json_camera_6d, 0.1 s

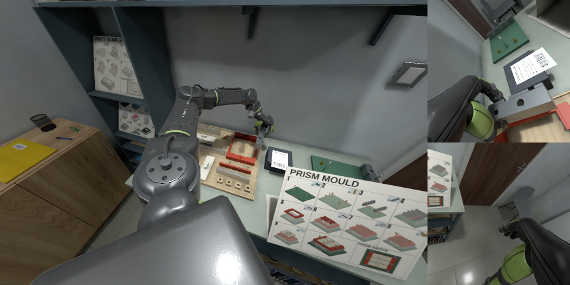R 437 368 -72, 0 73 69, 91 -29 30, 96, tips 15 -12 123, 21 106 124, 4 106 125, -13 107 122, -28 104 102. L 254 -45 756, 0 70 71, -98 -12 13, 25, tips 10 -26 124, 25 -64 125, 11 -67 126, -10 -43 56, -22 -42 51. Base. Head 66 43. Camera 1430, 0 -73 -69
{"right": {"position": [0.437, 0.368, -0.072], "rotation": [-0.416, -0.622, 0.663, 0.909, -0.288, 0.300], "gripper": 0.096, "thumb": [0.015, -0.012, 0.123], "index": [0.021, 0.106, 0.124], "middle": [0.004, 0.106, 0.125], "ring": [-0.013, 0.107, 0.122], "little": [-0.028, 0.104, 0.102]}, "left": {"position": [0.254, -0.045, 0.756], "rotation": [-0.179, 0.700, -0.691, -0.984, -0.125, 0.129], "gripper": 0.025, "thumb": [0.010, -0.026, 0.124], "index": [0.025, -0.064, 0.125], "middle": [0.011, -0.067, 0.126], "ring": [-0.010, -0.043, 0.056], "little": [-0.022, -0.042, 0.051]}, "base": [0.000, 0.000, 0.000], "head": [1.150, 0.752]}

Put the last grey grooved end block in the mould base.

{"right": {"position": [0.437, 0.369, -0.072], "rotation": [-0.416, -0.624, 0.662, 0.909, -0.289, 0.299], "gripper": 0.096, "thumb": [0.015, -0.012, 0.123], "index": [0.021, 0.106, 0.124], "middle": [0.004, 0.106, 0.125], "ring": [-0.013, 0.107, 0.122], "little": [-0.028, 0.104, 0.102]}, "left": {"position": [0.255, -0.049, 0.752], "rotation": [-0.179, 0.701, -0.690, -0.984, -0.125, 0.129], "gripper": 0.010, "thumb": [0.019, -0.069, 0.103], "index": [0.020, -0.043, 0.116], "middle": [0.006, -0.044, 0.115], "ring": [-0.011, -0.043, 0.056], "little": [-0.021, -0.041, 0.052]}, "base": [0.006, -0.004, -0.008], "head": [1.150, 0.752]}
